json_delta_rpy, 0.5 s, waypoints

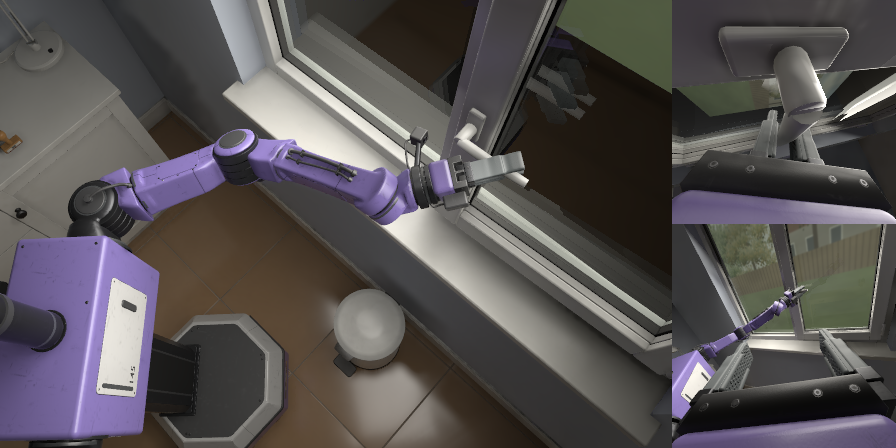R 478 -363 1465, 34 94 -7, 94 -35 -6, 94. L 816 204 1423, 96 8 26, -23 -26 94, 21. Camera 586 -151 2116, -6 36 -93, 100 -2 -7

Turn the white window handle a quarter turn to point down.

{"right": {"position": {"x": -1.2, "y": 2.3, "z": 1.0}, "rotation": {"roll": -0.1, "pitch": -0.1, "yaw": 0.1}}, "left": {"position": {"x": 8.3, "y": 18.7, "z": -0.2}, "rotation": {"roll": -0.5, "pitch": 0.0, "yaw": -2.4}, "grip": 0.00}}
